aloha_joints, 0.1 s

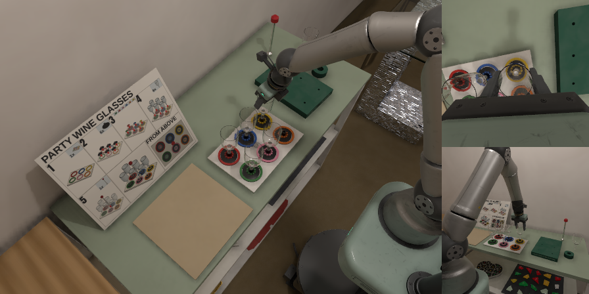R joints 25 30 23 109 -24 28 20, 584 -61 129, 29 -3 -96, -11 -99 0, 54. Torso joints 509. Camera 232 568 976, 35 -40 -85, -76 -65 -1
[0.432, 0.517, 0.400, 1.902, -0.419, 0.497, 0.349, 0.49, 0.509]

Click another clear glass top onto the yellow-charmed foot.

[0.439, 0.514, 0.407, 1.902, -0.410, 0.513, 0.338, 0.35, 0.508]
